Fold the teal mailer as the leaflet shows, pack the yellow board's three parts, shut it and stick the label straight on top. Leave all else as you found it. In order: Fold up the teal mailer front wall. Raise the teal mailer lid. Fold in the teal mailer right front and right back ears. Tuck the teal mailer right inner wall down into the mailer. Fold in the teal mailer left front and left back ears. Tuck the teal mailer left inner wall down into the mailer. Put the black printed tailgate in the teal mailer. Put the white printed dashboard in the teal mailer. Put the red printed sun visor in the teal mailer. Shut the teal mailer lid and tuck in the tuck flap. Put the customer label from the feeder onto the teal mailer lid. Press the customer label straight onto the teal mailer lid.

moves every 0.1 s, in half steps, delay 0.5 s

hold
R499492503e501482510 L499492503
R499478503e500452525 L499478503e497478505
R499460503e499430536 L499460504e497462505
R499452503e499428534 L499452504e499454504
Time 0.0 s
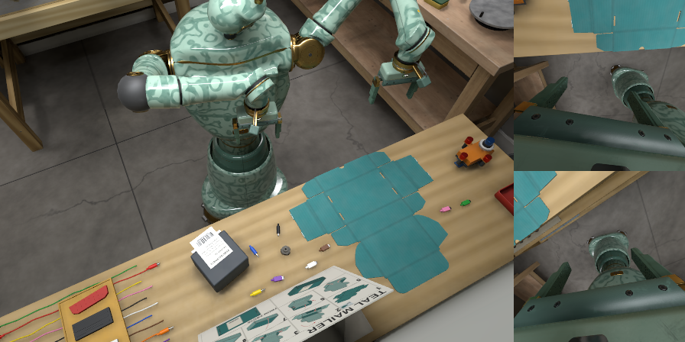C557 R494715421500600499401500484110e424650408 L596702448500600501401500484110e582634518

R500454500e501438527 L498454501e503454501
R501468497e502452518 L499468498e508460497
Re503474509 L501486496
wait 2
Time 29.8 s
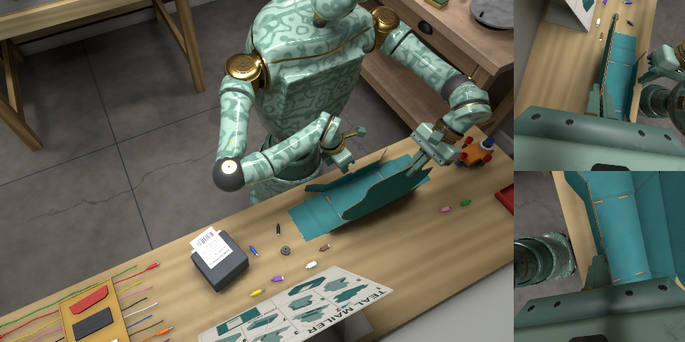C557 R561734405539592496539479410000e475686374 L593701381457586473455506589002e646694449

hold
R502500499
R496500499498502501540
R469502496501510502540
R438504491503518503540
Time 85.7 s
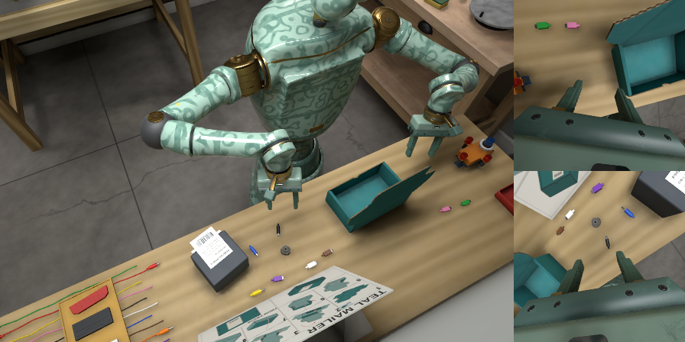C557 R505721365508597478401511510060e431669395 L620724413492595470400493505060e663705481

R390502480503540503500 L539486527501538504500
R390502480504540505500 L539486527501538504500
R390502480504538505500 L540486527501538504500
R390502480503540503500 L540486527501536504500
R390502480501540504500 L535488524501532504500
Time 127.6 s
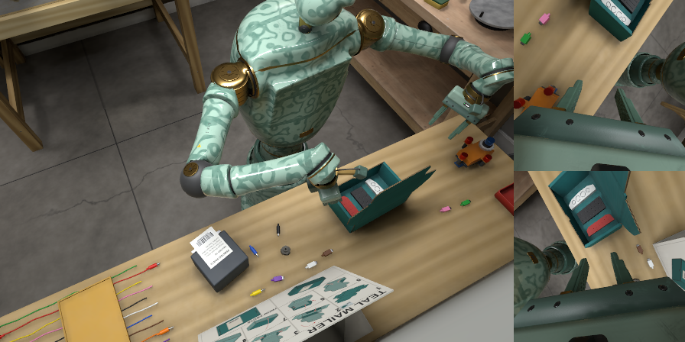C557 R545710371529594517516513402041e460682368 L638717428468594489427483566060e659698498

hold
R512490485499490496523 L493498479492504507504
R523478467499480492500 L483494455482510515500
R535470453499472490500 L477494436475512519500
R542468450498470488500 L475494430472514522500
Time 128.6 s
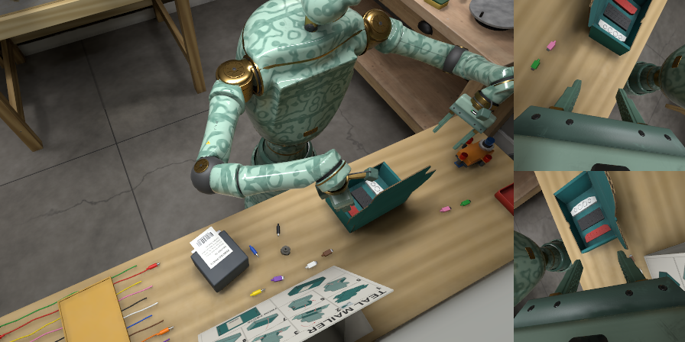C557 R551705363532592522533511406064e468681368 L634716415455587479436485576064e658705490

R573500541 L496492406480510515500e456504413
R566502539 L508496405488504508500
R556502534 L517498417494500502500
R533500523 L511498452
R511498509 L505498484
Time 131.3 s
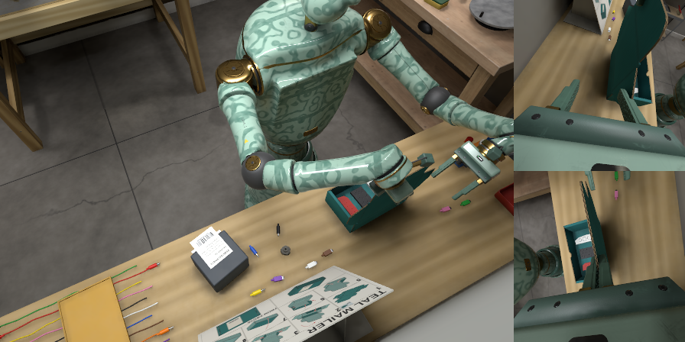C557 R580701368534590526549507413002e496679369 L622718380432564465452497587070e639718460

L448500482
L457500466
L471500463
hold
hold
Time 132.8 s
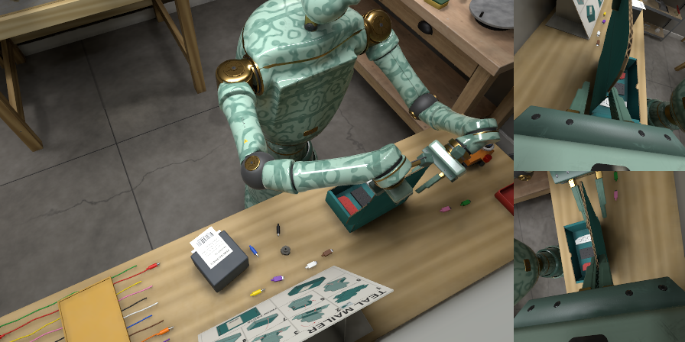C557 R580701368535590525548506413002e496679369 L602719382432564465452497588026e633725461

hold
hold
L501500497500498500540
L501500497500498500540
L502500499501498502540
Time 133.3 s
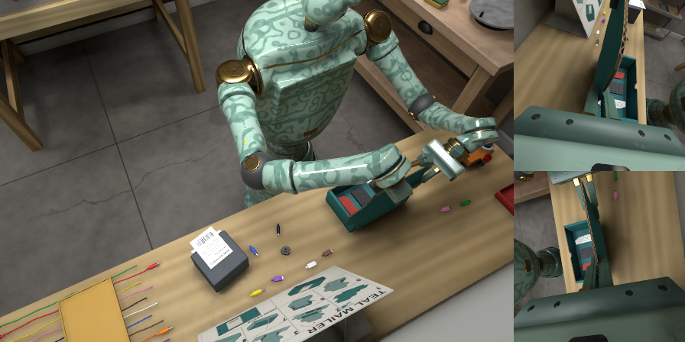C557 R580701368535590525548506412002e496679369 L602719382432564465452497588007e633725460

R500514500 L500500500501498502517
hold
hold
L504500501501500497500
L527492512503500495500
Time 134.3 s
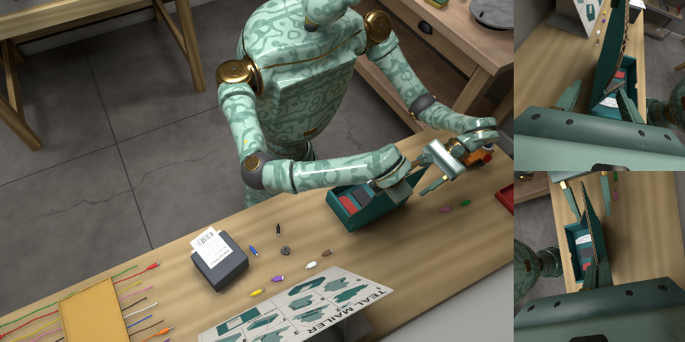C557 R580701368535590526548506412002e496679369 L605719383433565465452497588064e635724461

L505434496519500475500e517402463
L503444495516500480500e507420470
L501468497511500488500
L501488497
hold
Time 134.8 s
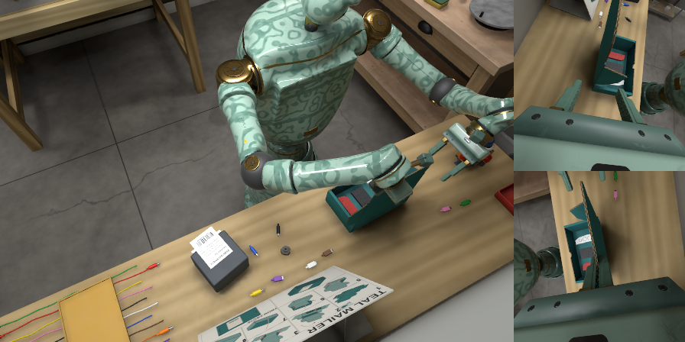C557 R580701368535590526548506412002e496679369 L617708389445580475453495588063e647706462

hold
hold
hold
hold
L499500498
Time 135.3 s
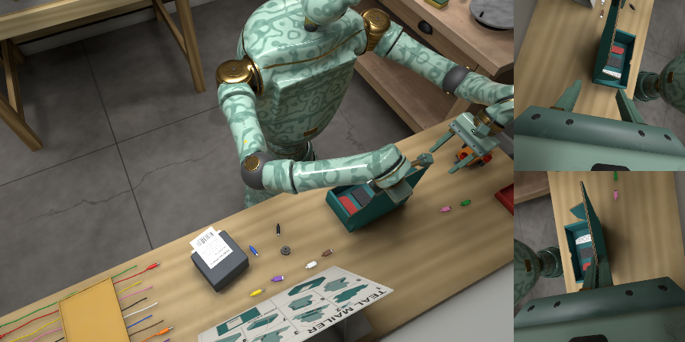C557 R580701368535590526548506412002e496679369 L618700389453586482452493587063e648694458

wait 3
R500506500501498502540
R496500499500498500540
R472498486502500493540
R444494470504500486535 L496500499
R422496456506498481500 L475500489501500497500
R418500449510498478500 L456502477503500495500
R429508437513500475500 L445502468503500495500
R444516426514502472500 L441502467503500495500
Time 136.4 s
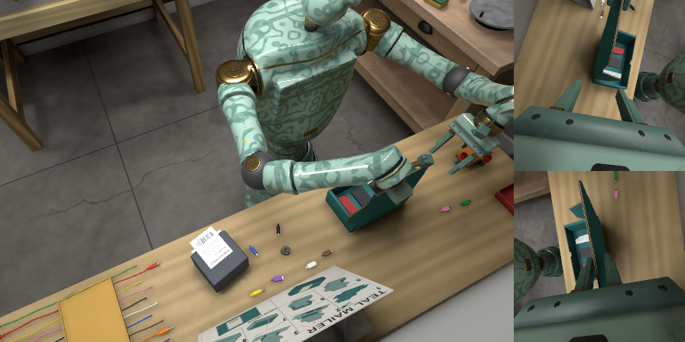C557 R579702367535590526549507413043e493680369 L618700388453586482452492587063e648695458

R464524417515504470500 L441502469503500495500e463498458
R481530416518504471500 L443502468503500495500
R495546441514504479500 L446502470503500495500
R505556471506502487500 L451502474503500495500
R508540491 L470502487
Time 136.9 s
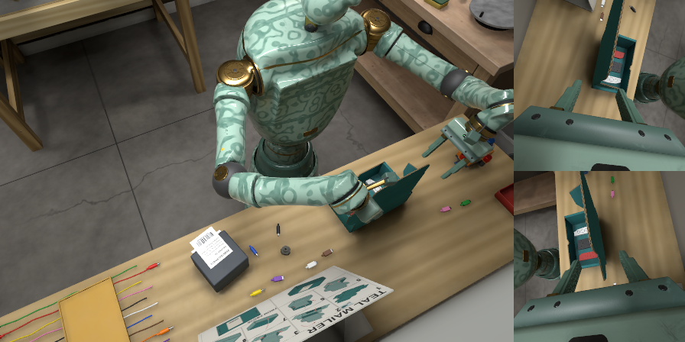C557 R561702354551579533550504413070e474690368 L609701383456588483452493587063e643693451

L488498496
R503500501500500500500
hold
L499500503
hold
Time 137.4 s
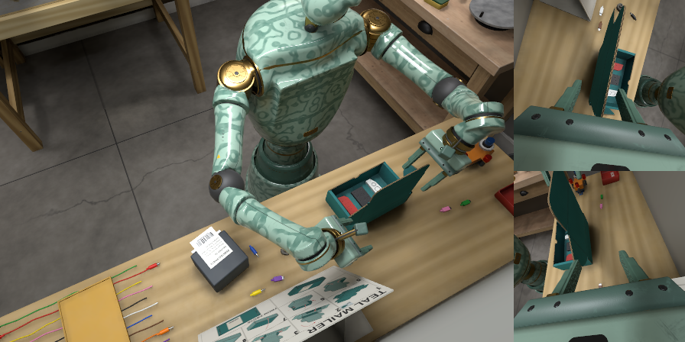C557 R557713339566564539549503413070e475698369 L596702376460590485451492587063e634691442

hold
hold
hold
R499498503
L501498502
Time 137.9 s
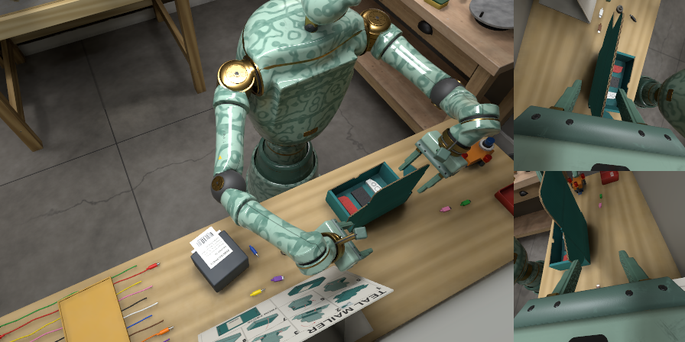C557 R558713339566564539549503413070e475698369 L595701375460590485451493587063e634691442

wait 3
L499498503500500500460
L499498503500500500460
L500500500500500500460
L500500500500500500469
hold
hold
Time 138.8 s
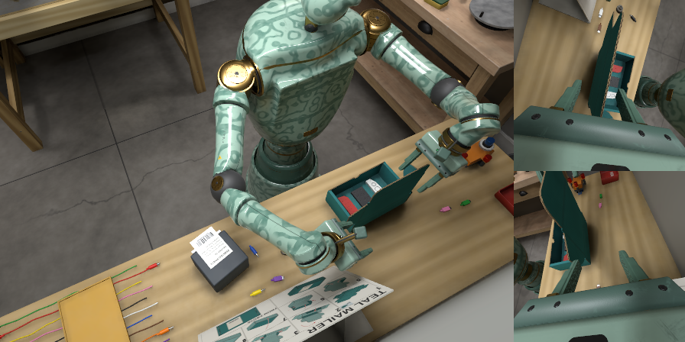C557 R557713339566564539548503413070e475698369 L595701376460590485451493587063e634691442

hold
hold
R511504509 L499500503
R533512523 L499502503
R535520535 L501506502
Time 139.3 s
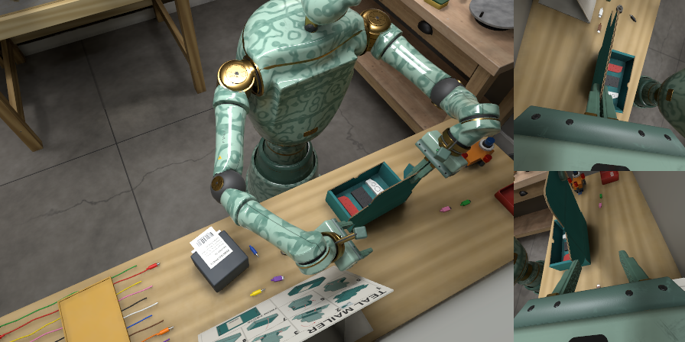C557 R558713339566564539549503413070e475698369 L595701376460590485451493587002e634691442

R513526538 L500508500
R490524539 L500510500
R483516544 L500512500
R494510551
R508506554
R521502552
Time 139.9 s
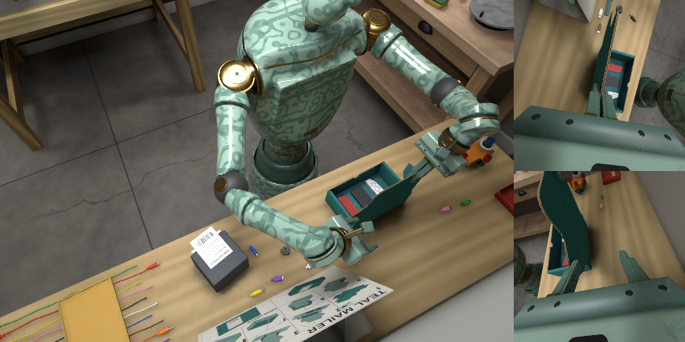C557 R563717345566564539549503413070e475702370 L595701376460590485451493587002e634691442

R532500546
R541498535 L502512499
R551498519
R544500506
R525500500
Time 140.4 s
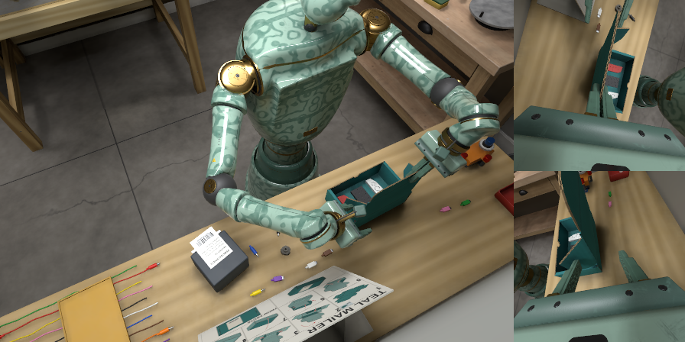C557 R562719357566564539548503412069e469707373 L595701376460590486452493588002e634691442

hold
R502498499500502500500
hold
hold
R495500510500492500460
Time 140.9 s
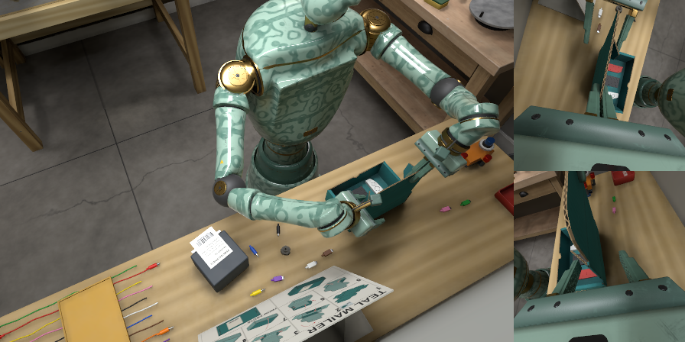C557 R572720362566564539549503413070e476708372 L595701376460590485452493587002e634692442

R491498518500486500460
R492498513500490500460
R497500503500496500470
R500500500
hold
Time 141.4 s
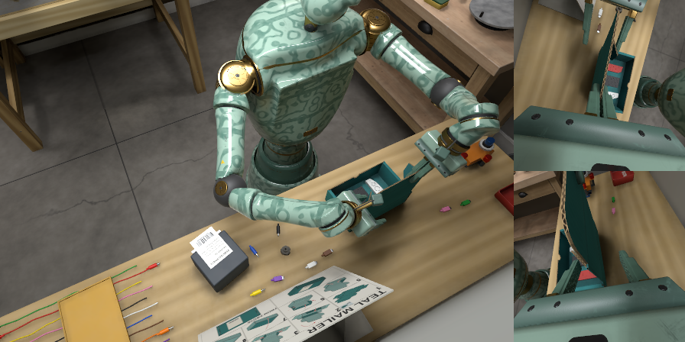C557 R572719362565564540550503414053e476708372 L595701376460590485451493587002e634692443

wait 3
R500504500 L502508499499500498540
R500508500 L498502501499500498540
L475490506497500499526
R499508503498500501500 L451482512
L439480514497500497500e486496490
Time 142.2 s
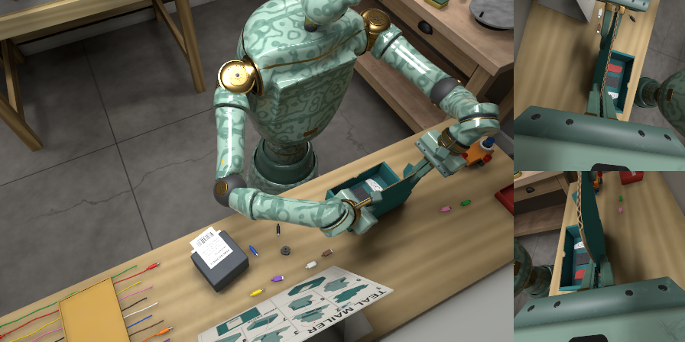C557 R571719364563564543554503416006e476707372 L595701376460590485452493587002e634692443

R499508503496500499500 L439482514495500497500e484498489
R497508505493500498500 L440492516492500496500e487508492
R496508508488502496500 L439504520490500495500e487518494
R496508508483502493500 L438518523487502492500
R496506508480504490500 L437530525484502490500
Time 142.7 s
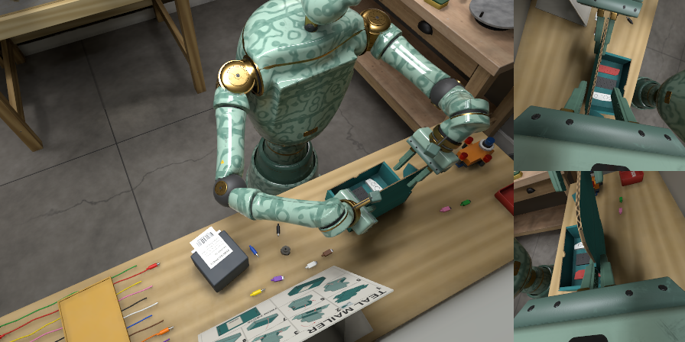C557 R571719364564564543554502416006e475708372 L587699378461591483451495587045e633691441

R496506512477504487500 L441540530491502490500
R496506514474506485500 L444548533497502491500
R495504516471506482500 L449556538500502487500
R494502519470504480500 L454562540499500485500
R494498519475502481500e472534524 L467554534498500488500e487526500
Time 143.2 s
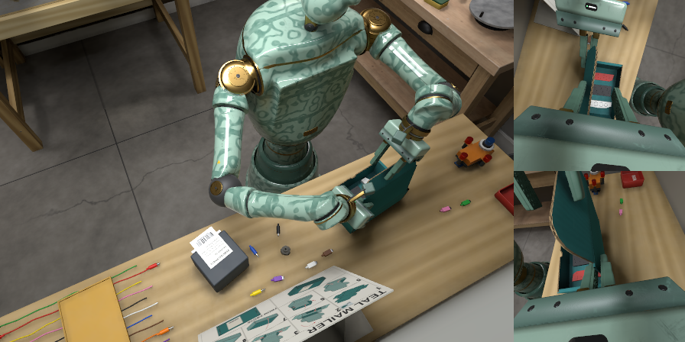C557 R569720367567565536556489418008e471710374 L573701383469591472451510587047e630695440

R497496518480502484500 L476546523499502492500e487528500
R499498515483504487500 L484542514500502494500e487526500
R499498515483502487500 L487542511499500492500e487522500
R497498516480502485500 L489542510499500490500e488524502
R496498518480502484500 L490544509497500491500
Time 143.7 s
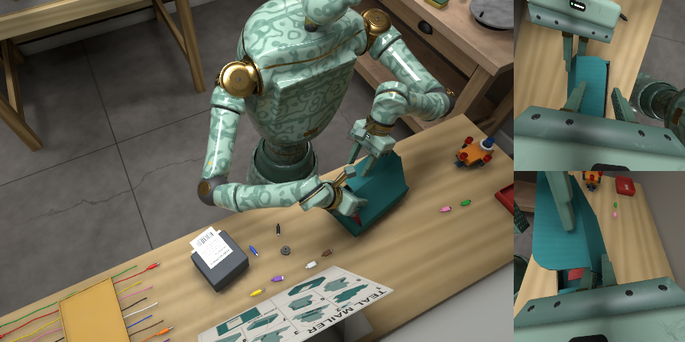C557 R566722371576562519551459425010e461718380 L563712391481592466452521585046e628699439

R496498518480502484500 L494546506497500491500
R498498520482500485500 L496544506497500492500
R499494515490498489500 L496534501501502496500
R502490512
hold
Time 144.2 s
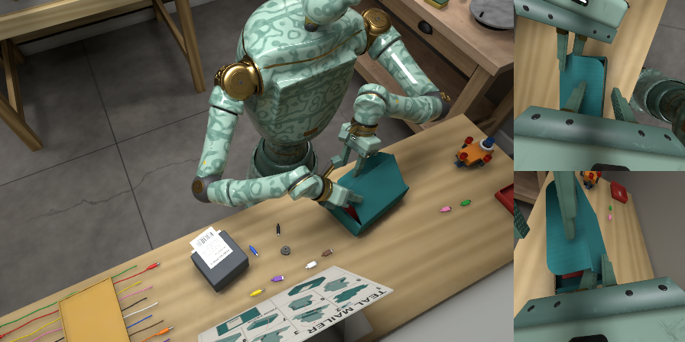C557 R564725374583556505545440434009e456725386 L560720394491592462453530583045e626702439

hold
hold
R497500509495500491500 L506518492495496491500
R496506512485500486500 L510532486491492484500
R492510515478498484500 L508538491488492483500
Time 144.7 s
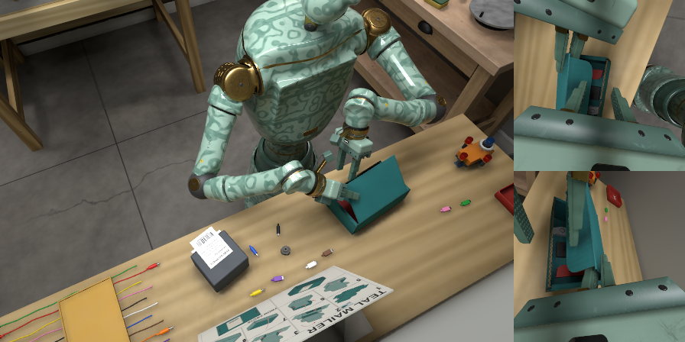C557 R564725375586551500542430441006e453728390 L560725395495591460454533582045e625704440

R493512517478498484500 L506536498491494486500
R495512516477498482500 L503534501492498490500e491526505
R495512516478498484500 L501530504e492530507
R496512514480498485500 L499528504
R496512512481498487500 L499526504502498499500
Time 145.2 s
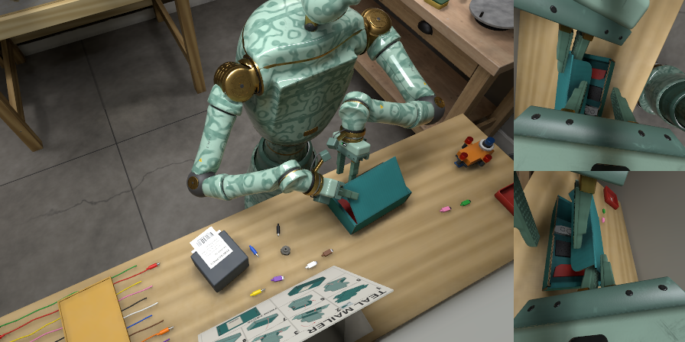C557 R563727376589545495536422449006e450732395 L560729394503589455454542578044e623705439

R497512511483498487500 L497524505504498501500
R497510509485500488500 L498520507505500503500
R498506507491500492500e495510523 L499514504
L501504502502500499500
R499500504500498500500 L496490512
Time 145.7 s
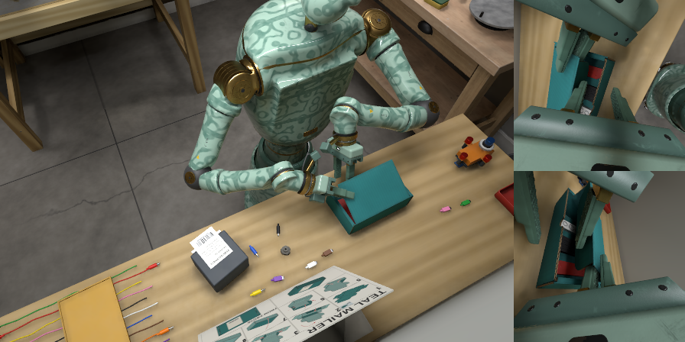C557 R562731379594532487526410466006e446738405 L560736395508587452455546576045e622711440

L493476523502500499500
R499502503 L509462528505500503500
L532454527508500506500
L548452524511500507500e550460517
L552456517512500504500e547468522
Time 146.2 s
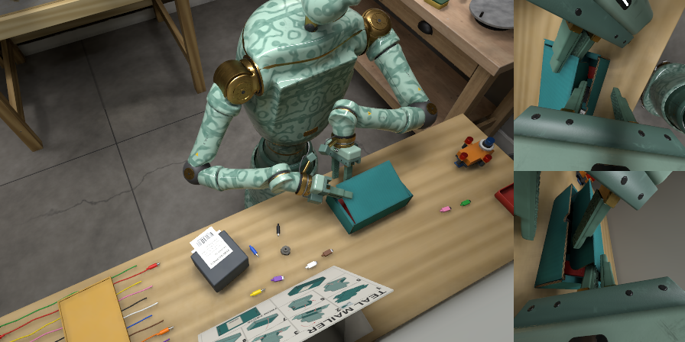C557 R562732380595526485521406473006e444740410 L559738398507589454455544578045e622711441

L549476490509500503500
L543498465
L532520462
L520528472
L508520487
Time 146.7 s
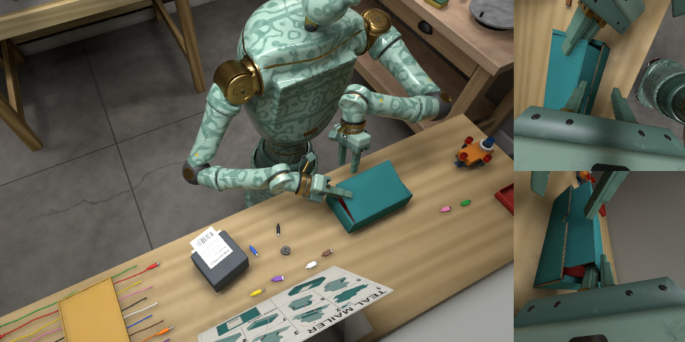C557 R562732380596526486521406473006e444740409 L566728404503592460453536580045e631701442

hold
hold
R500496500500500500512
R496494499
R472490497
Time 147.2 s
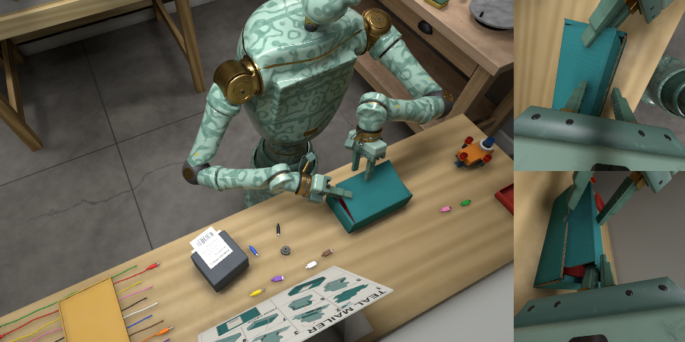C557 R562733380595526486522406473006e444740410 L573730397502593462453534581045e632707446

R441490494
R418492487e410434502
R411492479e403412500
R413494474e408394497
R424496473 L501502502
